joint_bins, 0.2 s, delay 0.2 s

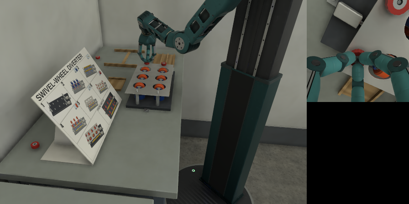R joints 87 29 76 -29 -78 -133, 57 -507 113, 1 -1 -100, 71 71 0, 8, tips 0 -13 152, 10 6 151, -11 6 152. Torso joints 811. Base. Camera 805 467 632, -53 -65 -55, -78 63 1

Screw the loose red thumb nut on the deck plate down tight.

129 154 79 128 95 205 18 128 128 128 128 128 128 128 128 128 128 128 128 128
